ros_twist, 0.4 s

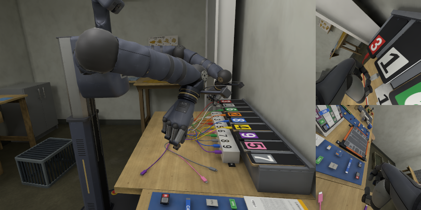R 384 -413 148, -18 7 -98, -34 -94 0, 9, tips 18 30 106, 18 64 107, 6 43 74, -10 40 66, -22 39 60. L 593 217 80, -25 2 -97, -3 -100 -1, 0, tips 16 -39 108, 19 -52 110, 7 -46 62, -11 -44 56, -22 -42 51. Base. Camera 388 -951 432, -11 96 -28, 99 10 -5

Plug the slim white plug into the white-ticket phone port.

right_twist: {linear: {x: 0.000, y: 0.000, z: 0.000}, angular: {x: 0.00, y: 0.00, z: 0.00}}
right_gripper: {position: 0.009}
right_thumb: {thumb_x: 0.000, thumb_y: 0.000, thumb_z: 0.000}
right_index: {index_x: 0.000, index_y: 0.000, index_z: 0.000}
right_middle: {middle_x: 0.000, middle_y: 0.000, middle_z: 0.000}
right_ring: {ring_x: 0.000, ring_y: 0.000, ring_z: 0.000}
right_little: {little_x: 0.000, little_y: 0.000, little_z: 0.000}
left_twist: {linear: {x: -0.008, y: -0.003, z: 0.003}, angular: {x: 0.00, y: 0.02, z: 0.13}}
left_gripper: {position: 0.000}
left_thumb: {thumb_x: 0.000, thumb_y: 0.000, thumb_z: 0.000}
left_index: {index_x: 0.000, index_y: 0.000, index_z: 0.000}
left_middle: {middle_x: 0.000, middle_y: 0.000, middle_z: 0.000}
left_ring: {ring_x: 0.000, ring_y: 0.000, ring_z: 0.000}
left_little: {little_x: 0.000, little_y: 0.000, little_z: 0.000}
cmd_vel: {linear: {x: 0.001, y: 0.000}, angular: {z: -0.002}}
